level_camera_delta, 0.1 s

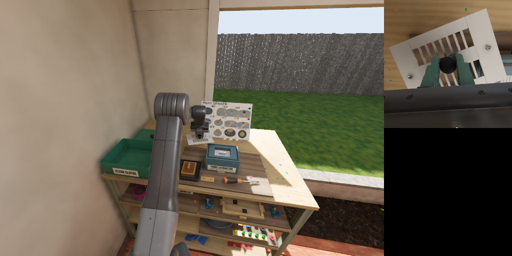R 52 562 826, 4 94 34, 99 0 -11, 25. Camera 1577, 0 52 86, 100 0 0

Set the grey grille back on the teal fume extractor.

R549500465500513500475
